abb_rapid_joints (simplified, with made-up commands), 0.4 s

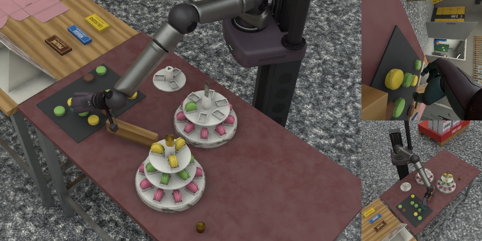R joints -28 77 -6 52 109 -51 -126, 742 128 60, 6 -76 -64, 100 8 0, 32, tips 15 14 124, 15 79 125, 6 44 74, -10 40 66, -22 39 59. Torso joints 752. Base. Camera 665 1454 1439, -15 -64 -75, -98 22 1
MoveAbsJ [-28.3,77.2,-6.2,51.8,109.2,-51.1,-126.3], v10, fine, tool0;
g_MoveTo 31.6;
Set_thumb [15.0,14.5,124.3];
Set_index [14.7,78.6,125.3];
Set_middle [6.1,43.6,74.3];
Set_ring [-9.7,40.4,65.8];
Set_little [-21.7,39.0,59.2];
Set_torso [752.4];
Set_base [0.0,0.0,0.0];

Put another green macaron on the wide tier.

MoveAbsJ [-28.3,77.9,-6.2,51.5,108.8,-50.8,-125.5], v20, fine, tool0;
g_MoveTo 31.4;
Set_thumb [15.3,14.0,124.3];
Set_index [14.7,78.7,125.3];
Set_middle [6.1,44.0,73.6];
Set_ring [-9.8,40.4,65.9];
Set_little [-21.5,39.0,59.2];
Set_base [0.1,-0.1,0.0];
